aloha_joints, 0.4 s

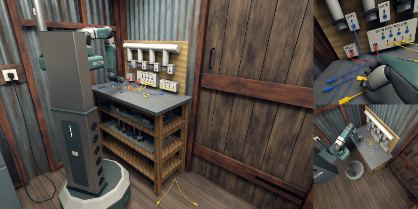R joints -3 75 108 -64 70, 617 69 910, 56 60 -57, 70 -71 -5, 1, tips 14 35 124, 16 56 126, 6 45 64. Torso joints 844. Base. Camera -915 -795 1325, 90 27 -35, 29 -96 1
[-0.057, 1.309, 1.887, -1.114, 1.218, 0.01, 0.014, 0.035, 0.124, 0.016, 0.056, 0.126, 0.006, 0.045, 0.064, 0.844, 0.000, 0.000, 0.000]

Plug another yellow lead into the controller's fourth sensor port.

[0.072, 1.049, 2.104, -0.977, 1.441, 0.00, 0.018, 0.056, 0.117, 0.020, 0.036, 0.117, 0.006, 0.045, 0.064, 0.844, 0.000, 0.000, 0.000]
